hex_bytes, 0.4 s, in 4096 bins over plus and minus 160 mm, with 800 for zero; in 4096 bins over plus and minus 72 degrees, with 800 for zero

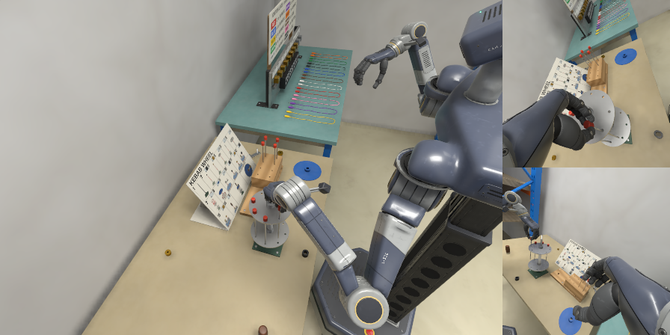R 437 520 970, -23 91 -35, -97 -26 -3, 50, tips 15 14 124, 21 80 125, 4 79 126, -12 80 122, -28 82 109. L 72 713 530, -1 100 0, 20 1 -98, 7, tips 15 -35 123, 24 -55 125, 6 -58 125, -10 -43 55, -22 -42 51. Base. Camera 1753, -3 71 71, 100 4 0

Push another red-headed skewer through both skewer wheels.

8008008008008008007B18008008008008008008008008008008008008008008008017FE85B800800800FFF800800800800800800800800800800800800800800800800800800
